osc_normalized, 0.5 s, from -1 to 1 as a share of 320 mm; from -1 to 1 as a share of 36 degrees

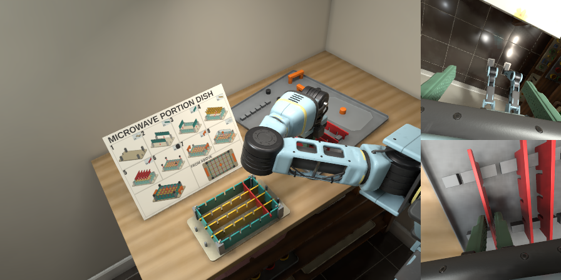R -2 -559 36, 0 0 -100, -100 5 0, 14. L 387 193 248, 0 0 -100, 0 -100 0, 110. Base. Camera 695 -97 905, -39 -60 -70, -76 64 -13

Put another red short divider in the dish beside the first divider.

[0.000, 0.000, -0.001, 0.000, 0.000, 0.000, 0.99, 0.000, 0.000, 0.000, 0.000, 0.000, 0.000, -1.00, 0.000, 0.000, 0.000]
